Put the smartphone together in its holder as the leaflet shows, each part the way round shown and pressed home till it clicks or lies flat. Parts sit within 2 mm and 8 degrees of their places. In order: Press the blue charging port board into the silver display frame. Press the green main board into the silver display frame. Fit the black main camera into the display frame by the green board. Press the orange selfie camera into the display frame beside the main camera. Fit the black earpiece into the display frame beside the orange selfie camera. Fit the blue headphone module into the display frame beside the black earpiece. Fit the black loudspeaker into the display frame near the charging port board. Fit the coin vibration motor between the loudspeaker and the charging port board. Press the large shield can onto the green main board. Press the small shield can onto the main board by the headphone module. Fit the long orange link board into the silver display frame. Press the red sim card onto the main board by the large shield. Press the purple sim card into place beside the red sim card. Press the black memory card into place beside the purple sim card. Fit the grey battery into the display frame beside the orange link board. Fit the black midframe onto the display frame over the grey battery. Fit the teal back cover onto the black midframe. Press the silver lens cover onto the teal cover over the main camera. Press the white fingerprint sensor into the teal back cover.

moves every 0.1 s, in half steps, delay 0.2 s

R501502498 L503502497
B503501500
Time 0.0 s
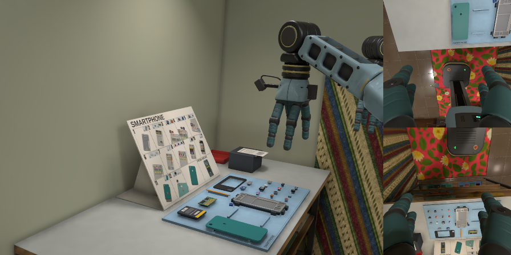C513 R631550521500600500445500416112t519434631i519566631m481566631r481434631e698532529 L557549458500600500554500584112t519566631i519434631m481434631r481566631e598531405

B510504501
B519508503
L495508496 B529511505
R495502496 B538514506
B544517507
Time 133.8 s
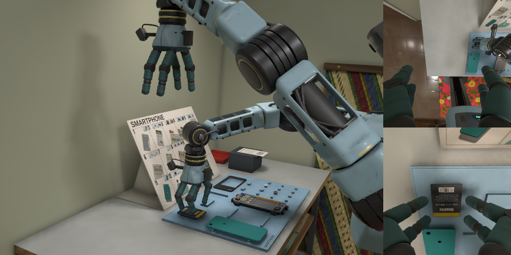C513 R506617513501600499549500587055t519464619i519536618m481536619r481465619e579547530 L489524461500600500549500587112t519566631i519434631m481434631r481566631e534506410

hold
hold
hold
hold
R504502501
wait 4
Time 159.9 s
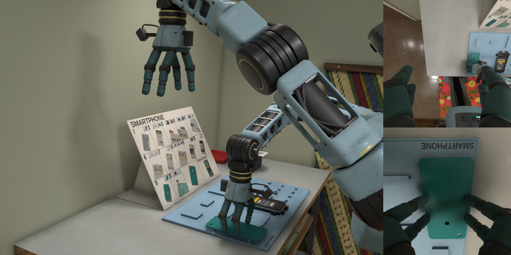C513 R537619491500600500451500413058t519463621i519537622m481537622r481463622e589540541 L489524461500600500549500587112t519566631i519434631m481434631r481566631e534506411

R516472523
R529474552
R540480578
R552490596
R558496604
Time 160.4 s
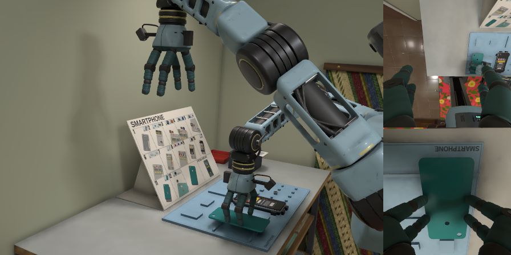C513 R540614498500600500451500413058t519463621i519537622m481537622r481463622e597537546 L489524461500600500549500587112t519566631i519434631m481434631r481566631e534506410

R560500609
R560502609e601504541
R560502609
R558504604
R553506592
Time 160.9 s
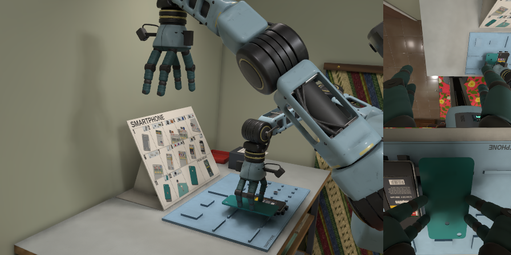C513 R552613521500600499451499413058t519463621i519537622m481537622r481463622e617539556 L489524461500600500549500587112t519566631i519434631m481434631r481566631e534506411

R544512577
R532514557
R521516537
R511512520
hold
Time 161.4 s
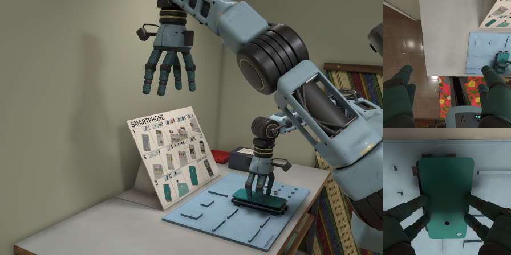C513 R561615536500600499451499413058t519463621i519537622m481537622r481463622e631543559 L489524462500600500549500587112t519566631i519434631m481434631r481566631e534506411

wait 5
R501500496
hold
hold
hold
R501504498
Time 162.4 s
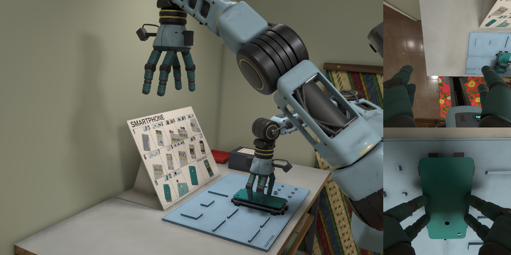C513 R561616537500600500451500413058t519463621i519537622m481537622r481463622e632543559 L489524462500600500549500587112t519566631i519434631m481434631r481566631e534506411

R501508498
R501510498
R501510498
R501508498499500502500
R501506498
R501510498
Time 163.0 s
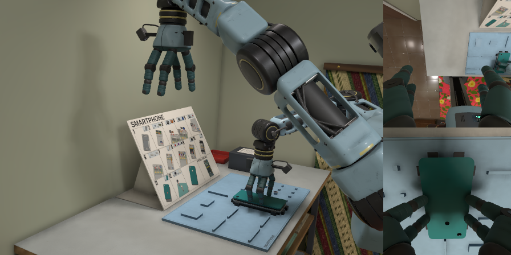C513 R561617537500600500451500413058t519463621i519537622m481537622r481463622e632543559 L489524462500600500549500587112t519566631i519434631m481434631r481566631e534506411

R501514498
R501518498
R501522498
R501524498
R501524498
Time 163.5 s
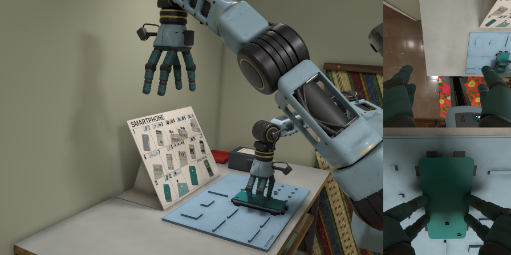C513 R561618537499600500451499413058t519462621i519537622m481537622r481462622e632544559 L490524461500600500549500587112t519566631i519434631m481434631r481566631e534506411

hold
hold
R500514500t500511498i500486497m500486497r500516496
R500504500t500508499i500489498m500489498r500513498
R501500498t500503500i500496500m500496500r500504500
R501496498t500499502i500501502m500501502r500499502
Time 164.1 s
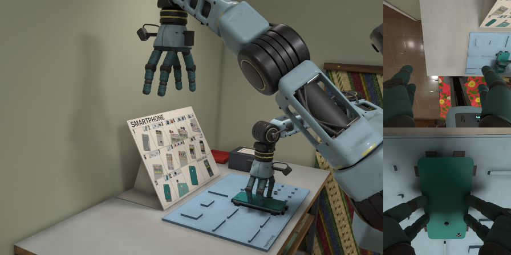C513 R561618537500600500451500413058t519462621i519536621m481536621r481462621e631544559 L489524461500600500549500587112t519566631i519434631m481434631r481566631e534506411

R501492498t500496507i500503507m500503507r500496507
R501488498r500496507
R502486499i500503505m500503505
R502484499t500498502i500501502m500501502
R502480499i500501501m500501501
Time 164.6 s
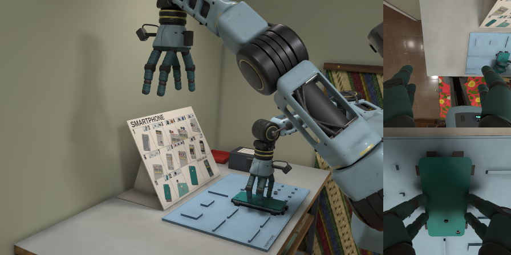C513 R561617537500600500451499413065t519458628i519539628m481539628r481458628e632544559 L489524461500600500549500587112t519566631i519434631m481434631r481566631e534506411

R502478499t500503496i500498493m500498493r500505493
R503486505502498501500t500515484i500488484m500488484r500515484
R508494515501494502500t500514484i500488484m500488484r500514484
R516504530503490505500t500510488i500490488m500490488r500510488
R527510545504488507500t500508494i500492493m500493493r500508493e544510500
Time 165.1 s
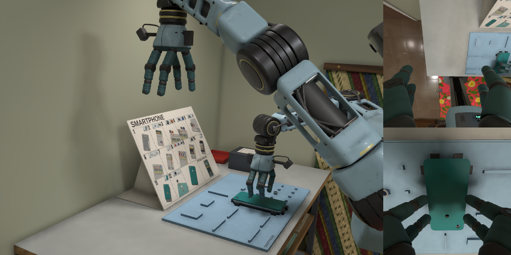C513 R561613538499600500452499412044t519470616i519530617m481530617r481470616e634543559 L489524461500600500549500587112t519566631i519434631m481434631r481566631e534506411

R532514555506484508500t500508497i500492496m500492496r500508496
R534514562505482510500t500509498i500491498m500491498r500509498
R536510562505482510500i500494499m500494499r500506499
R536506564505482510500t500505499i500494499m500494499r500506499
R536502562505484510500t500502499i500497499m500497499r500503499
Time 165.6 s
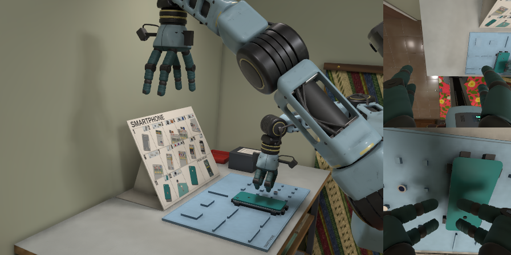C513 R567615549493600502462499408020t519482609i519519609m481519610r481481609e646547559 L489524462500600500549500587112t519566631i519434631m481434631r481566631e534506410

R534502562505484510500t500504498i500494497m500494497r500505497
R532510555505486510500t500501500i500498499m500498499r500502499
R527518545504488507500t500503498i500495497m500495497r500505497
R520520531503492505500t500499501i500501501m500501501r500499501
R513516520503494503500i500502502
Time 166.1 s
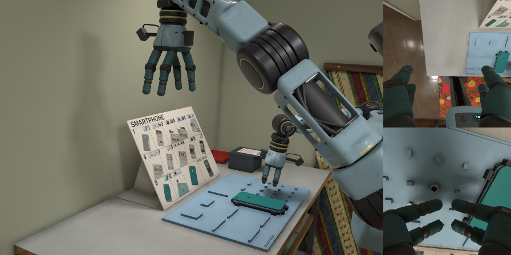C513 R574616562485599503473499404011t519486608i519513607m481514607r481486607e658552556 L489524462500600500549500587112t519566631i519434631m481434631r481566631e534506410

R507510510r500498502
hold
hold
hold
R501510498
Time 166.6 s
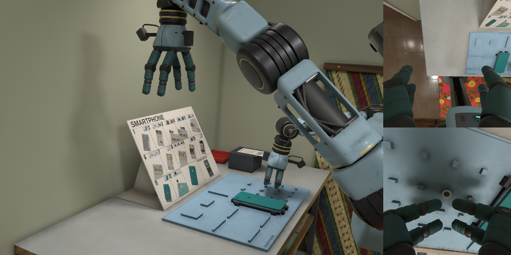C513 R576618565484599504475500403014t519485609i519515609m481515608r481485609e660554555 L489524462500600500549500587112t519566631i519434631m481434631r481566631e534506410

R501518496
R501524496
R502522499
R502518499
R502512499
R501508498
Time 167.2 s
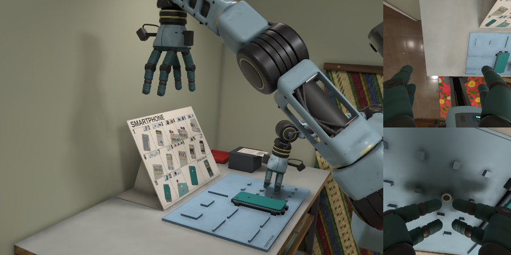C513 R576622565484599504475500403014t519485609i519515609m481515608r481485609e659554556 L489524462500600500549500587112t519566631i519434631m481434631r481566631e534506410

hold
hold
Rt500505500i500495500m500496501r500505500
hold
Rt500505500i500495500m500495500r500505500
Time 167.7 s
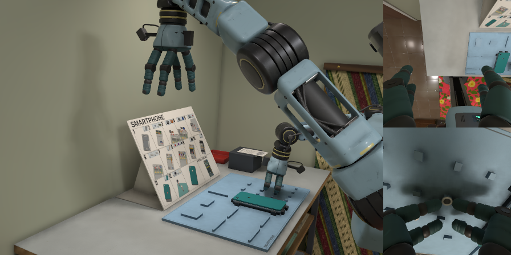C513 R576623565484599504475500403013t519485609i519515609m481515609r481485609e659554556 L489524462500600500549500587112t519566631i519434631m481434631r481566631e534506410

Rt500505500i500495500m500495500r500505500
Rt500500499i500499500m500495500r500505500
Rt500500499m500495500r500505500
Rt500502498i500497498m500499499r500500499
Rt500504498i500496497m500498497r500501498
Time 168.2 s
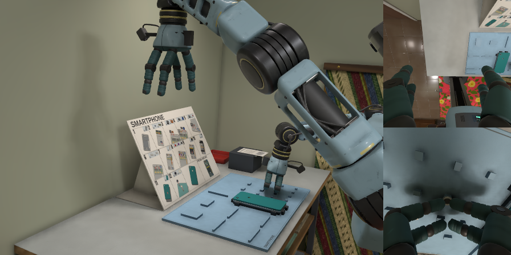C513 R576623565484599504475500403006t519489610i519511610m481508609r481493609e659554556 L489524462500600500549500587112t519566631i519434631m481434631r481566631e534506410

hold
hold
R501500496i500495497m500499499
R501498496
R501494498
R499488496500498500500
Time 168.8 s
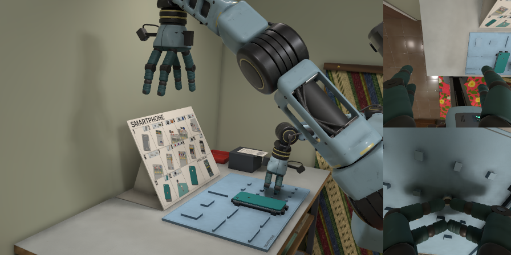C513 R576623565484599504475500403005t519490609i519511610m481507608r481493608e659554556 L489524462500600500549500587112t519566631i519434631m481434631r481566631e534506410

R485480485500494500500
R465474471500486500500
R428478446500470500500
R397484425500458500500
R374492408500448500500e360452518
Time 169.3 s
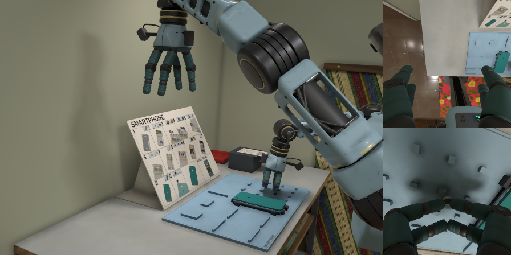C513 R571619561484599503482500402005t519490609i519511610m481507608r481493608e655552557 L489524462500600500549500587112t519566631i519434631m481434631r481566631e534506410

R366496401500446500500e350454507
R379498407499450502500e360464495
R398500419499456502500
R426500439499468502500
R449498458499478502500
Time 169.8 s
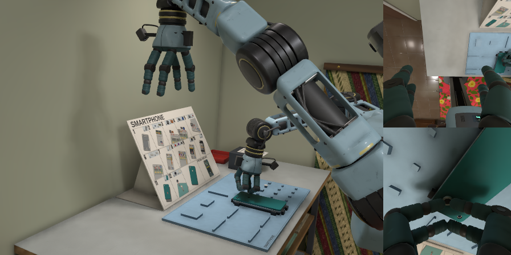C513 R545618543485599497517500401005t519490609i519511610m481507608r481493608e627544559 L489524462500600500549500587112t519566631i519434631m481434631r481566631e534505410

R474500476499488502500
R489500488
hold
hold
R501500498
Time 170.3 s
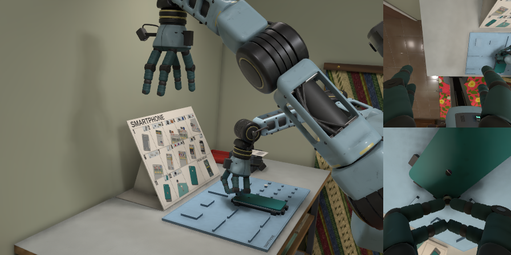C513 R539618538485599495527500404005t519490609i519511610m481507608r481493608e619543557 L489524462500600500549500587112t519566631i519434631m481434631r481566631e534505410

hold
R501504498
R502508501
R501512502t500503499i500494496
R501512502
Rt500501499i500497498
Rt500500499i500501500m500501500r500501500
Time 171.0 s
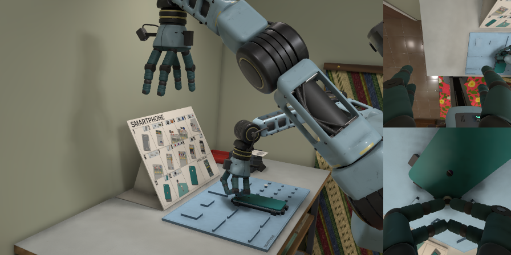C513 R539619539484599495527500404005t519490610i519511610m481507608r481493608e619544557 L489524462500600500549500587112t519566631i519434631m481434631r481566631e534505410

R501502498t500498499i500503500m500502500r500498500
Rt500495500i500505500m500504500r500495500
Ri500504500m500506500r500493500
Ri500502499m500506501r500494501
Ri500500499r500496501
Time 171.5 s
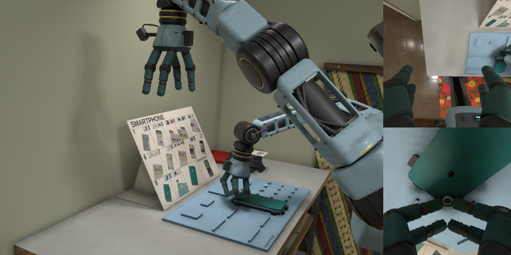C513 R539620539484599495527500404013t519486609i519515610m481511608r481489608e619544557 L489524462500600500549500587112t519566631i519434631m481434631r481566631e534505410

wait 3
R497498495
R493494494t500505500i500495500m500495501r500505501
hold
Rt500505500i500495500m500495500r500505500
Rt500505500i500495500m500495500r500505500
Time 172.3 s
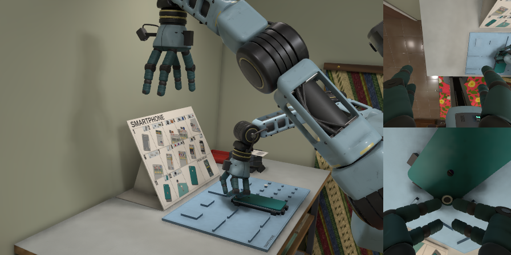C513 R538619538484599495527500404010t519487610i519513609m481513609r481488609e618544557 L489524462500600500549500587112t519566631i519434631m481434631r481566631e534505410

Rt500505500i500495500m500495500r500505500
Rt500505500i500495500m500495500r500505500
R501502498t500501499i500498499m500498499r500502499
R501504498t500502498i500497498m500496497r500504497
R501508498t500503498m500496497r500504497
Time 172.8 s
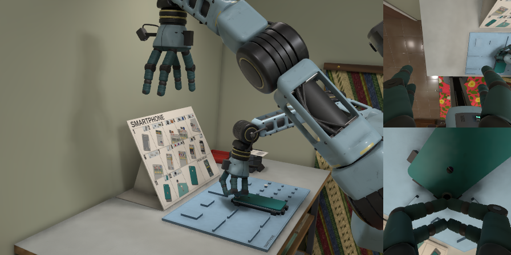C513 R538619538484599495527500404000t519494610i519507610m481507610r481494610e618544557 L489524462500600500549500587112t519566631i519434631m481434631r481566631e534505410

R501514498i500497498
R501518498t500502499
R502522499t500503498i500496497m500495497r500505497
R502524499t500505497i500492495m500492494r500508494
R502524499t500506496i500490494m500490492r500510492
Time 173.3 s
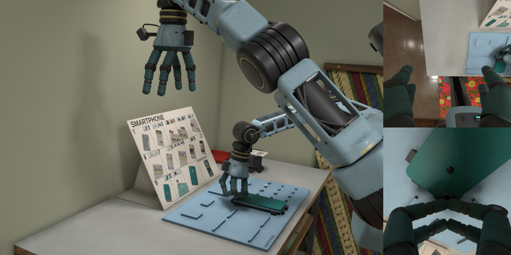C513 R538620538484599496527500404000t519495608i519507608m481506609r481494609e618544557 L489524461500600500549500587112t519566631i519434631m481434631r481566631e534505410

hold
Rt500505498i500491496
hold
hold
R502496499
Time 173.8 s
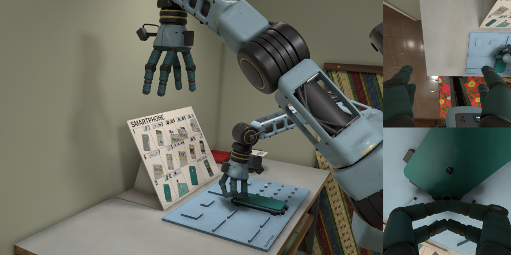C513 R538621538485599496527500404000t519496606i519506606m481505609r481495609e617545557 L489524461500600500549500587112t519566631i519434631m481434631r481566631e534506410

R504480501m500491493r500509493
R513476512t500501500i500495498m500495495r500505495
R525482528t500496500i500502499m500502498r500498498
R549492556t500492501i500507501m500507500r500492500
R571500581t500493501i500507501m500507501
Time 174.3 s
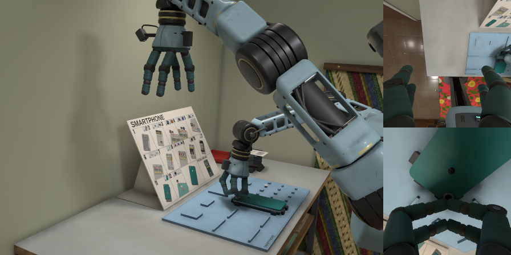C513 R539618540485599496527500404000t519494608i519506608m481506608r481494608e620544558 L489524462500600500549500587112t519566631i519434631m481434631r481566631e534505410

R585502603
R595504612e598512505
R596502615
R593502610m500501500
R582500598
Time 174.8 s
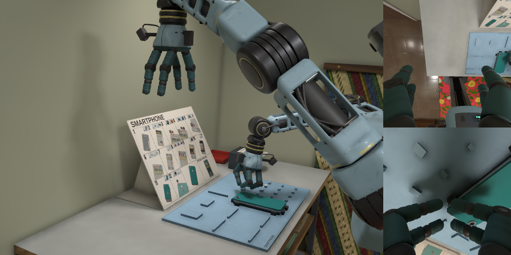C513 R556618560484599495527500404010t519487609i519513609m481513609r481487609e639547560 L489524462500600500549500587112t519566631i519434631m481434631r481566631e534506410

R570502582
R551504560
R536506541
R519506522
hold
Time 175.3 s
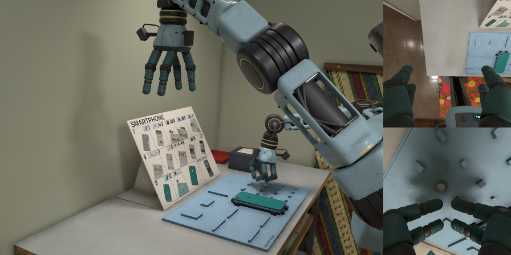C513 R569618577484599495527499404010t519487609i519513609m481513609r481487609e650551558 L489524462500600500549500587112t519566631i519434631m481434631r481566631e534506410

hold
hold
hold
R502510499
R502518499
R502522499
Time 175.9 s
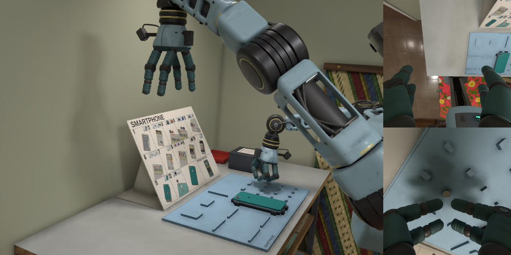C513 R570619578484599495527500404010t519487609i519513609m481513609r481487609e651551558 L489524462500600500549500587112t519566631i519434631m481434631r481566631e534506410

R501522498
R501518498
R501512498
hold
hold
